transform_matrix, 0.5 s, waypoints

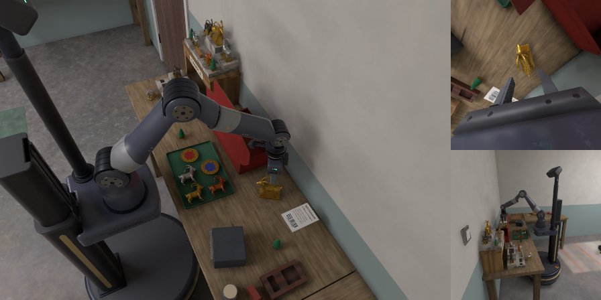R 581 -174 142, 5 -8 -100, 54 84 -5, 52. Base. Camera 122 -691 1147, 27 55 -79, 91 -42 2
matrix: -0.842 0.537 0.045 0.581 0.533 0.842 -0.085 -0.174 -0.084 -0.047 -0.995 0.142; gripper: 0.052
base: 0.000 0.000 0.000

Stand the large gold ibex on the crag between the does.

matrix: -0.847 0.530 0.045 0.581 0.525 0.847 -0.085 -0.180 -0.083 -0.048 -0.995 0.058
